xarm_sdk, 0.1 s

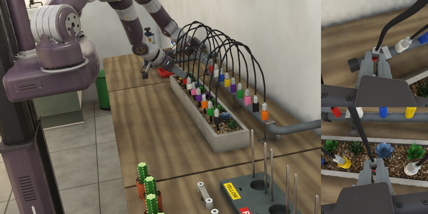R 466 215 115, 69 18 -70, 25 -97 0, 11. L 618 367 105, 62 -35 -71, -49 -87 0, 11. Base. Camera 161 -1255 589, 13 92 -37, 98 -18 -12
right.set_servo_cartesian([465.9, 215.1, 114.8, 179.9, -45.8, 14.8])
right.set_gripper_position(97)
left.set_servo_cartesian([618.0, 367.1, 105.4, 179.8, -45.0, -29.2])
left.set_gripper_position(96)
base.move(0.0, 0.0, 0.0)

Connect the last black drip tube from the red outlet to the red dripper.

right.set_servo_cartesian([466.4, 214.8, 100.7, 179.5, -44.1, 15.3])
right.set_gripper_position(0)
left.set_servo_cartesian([618.1, 365.6, 91.4, 179.8, -43.5, -29.1])
left.set_gripper_position(0)
